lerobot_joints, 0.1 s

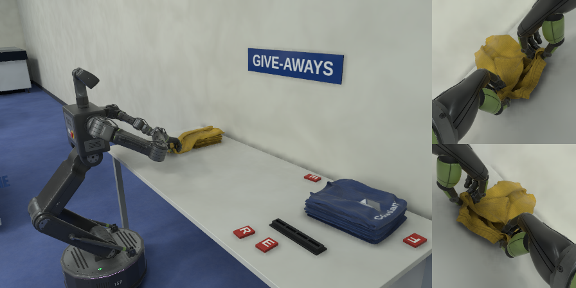R joints 60 40 -76 112 26 -62 58, 518 -76 18, 21 8 -98, 91 34 22, 4, tips 16 43 120, 21 61 124, 4 63 124, -13 62 122, -28 64 109. L joints 74 38 -94 114 24 -61 77, 510 62 17, 21 -8 -97, -93 28 -23, 14, tips 16 -36 122, 21 -64 124, 4 -66 124, -13 -64 122, -28 -66 109. Torso joints 345. Base. Camera -427 -2023 828, 52 79 -34, 83 -56 -3
{"right_j1.pos": 59.8, "right_j2.pos": 39.8, "right_j3.pos": -75.8, "right_j4.pos": 112.4, "right_j5.pos": 26.0, "right_j6.pos": -62.1, "right_j7.pos": 58.1, "right_grip.pos": 4, "right_thumb_x.pos": 16.3, "right_thumb_y.pos": 43.2, "right_thumb_z.pos": 119.9, "right_index_x.pos": 20.7, "right_index_y.pos": 61.1, "right_index_z.pos": 123.7, "right_middle_x.pos": 4.2, "right_middle_y.pos": 62.9, "right_middle_z.pos": 124.3, "right_ring_x.pos": -12.9, "right_ring_y.pos": 62.1, "right_ring_z.pos": 121.7, "right_little_x.pos": -27.8, "right_little_y.pos": 64.0, "right_little_z.pos": 108.9, "left_j1.pos": 74.1, "left_j2.pos": 38.3, "left_j3.pos": -94.4, "left_j4.pos": 113.7, "left_j5.pos": 24.1, "left_j6.pos": -61.5, "left_j7.pos": 76.8, "left_grip.pos": 15, "left_thumb_x.pos": 15.9, "left_thumb_y.pos": -35.7, "left_thumb_z.pos": 122.2, "left_index_x.pos": 20.7, "left_index_y.pos": -63.8, "left_index_z.pos": 124.1, "left_middle_x.pos": 3.9, "left_middle_y.pos": -66.0, "left_middle_z.pos": 124.1, "left_ring_x.pos": -12.9, "left_ring_y.pos": -63.8, "left_ring_z.pos": 121.8, "left_little_x.pos": -28.0, "left_little_y.pos": -65.6, "left_little_z.pos": 109.2, "t1.pos": 344.6, "forward.pos": 0.0, "left.pos": 0.0, "turn_left.pos": 0.0}

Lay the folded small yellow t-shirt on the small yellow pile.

{"right_j1.pos": 59.6, "right_j2.pos": 39.9, "right_j3.pos": -75.8, "right_j4.pos": 112.7, "right_j5.pos": 25.9, "right_j6.pos": -62.2, "right_j7.pos": 58.2, "right_grip.pos": 0, "right_thumb_x.pos": 16.4, "right_thumb_y.pos": 44.8, "right_thumb_z.pos": 120.4, "right_index_x.pos": 20.6, "right_index_y.pos": 56.9, "right_index_z.pos": 123.1, "right_middle_x.pos": 4.2, "right_middle_y.pos": 60.3, "right_middle_z.pos": 123.5, "right_ring_x.pos": -12.9, "right_ring_y.pos": 59.1, "right_ring_z.pos": 121.7, "right_little_x.pos": -27.8, "right_little_y.pos": 61.5, "right_little_z.pos": 108.9, "left_j1.pos": 73.9, "left_j2.pos": 38.5, "left_j3.pos": -94.4, "left_j4.pos": 114.0, "left_j5.pos": 23.8, "left_j6.pos": -61.6, "left_j7.pos": 76.9, "left_grip.pos": 4, "left_thumb_x.pos": 16.4, "left_thumb_y.pos": -44.2, "left_thumb_z.pos": 119.8, "left_index_x.pos": 20.6, "left_index_y.pos": -58.8, "left_index_z.pos": 123.1, "left_middle_x.pos": 3.9, "left_middle_y.pos": -62.5, "left_middle_z.pos": 124.1, "left_ring_x.pos": -12.9, "left_ring_y.pos": -62.8, "left_ring_z.pos": 121.8, "left_little_x.pos": -27.9, "left_little_y.pos": -64.6, "left_little_z.pos": 109.2, "t1.pos": 344.6, "forward.pos": 0.0, "left.pos": 0.0, "turn_left.pos": 0.0}
